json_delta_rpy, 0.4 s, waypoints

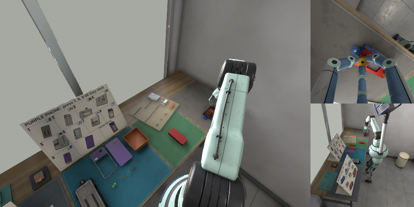R 221 -613 48, -3 -1 -100, -5 100 -1, 18, tips 0 -17 146, 15 9 146, -15 8 146. Base. Camera 27 155 768, 50 -47 -72, -69 -73 0

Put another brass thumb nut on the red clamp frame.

{"arm": {"position": {"x": -1.1, "y": 0.7, "z": -1.0}, "rotation": {"roll": -0.1, "pitch": -0.1, "yaw": -42.9}, "grip": 0.02, "thumb": {"thumb_x": 1.0, "thumb_y": 11.0, "thumb_z": -4.8}, "index": {"index_x": -16.6, "index_y": -10.2, "index_z": -9.8}, "middle": {"middle_x": 12.5, "middle_y": -5.7, "middle_z": -6.2}}}
